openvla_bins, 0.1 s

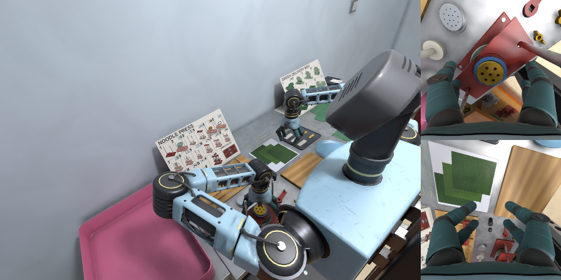R 390 -6 979, 17 78 61, 73 32 -61, 46, tips 18 -31 131, 19 31 131, -19 31 131, -19 -31 131. L 200 276 793, 17 78 60, 97 -2 -25, 112, tips 19 66 131, 19 -66 131, -19 -66 131, -19 66 131. Base. Camera 832, -17 -78 -61

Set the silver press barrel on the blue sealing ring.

128 128 128 128 128 128 106 128 128 128 128 128 128 128 128 128 128 128 128 126 121 122 128 128 128 211 128 125 128 128 130 128 128 131 128 128 126 128 128 128 128
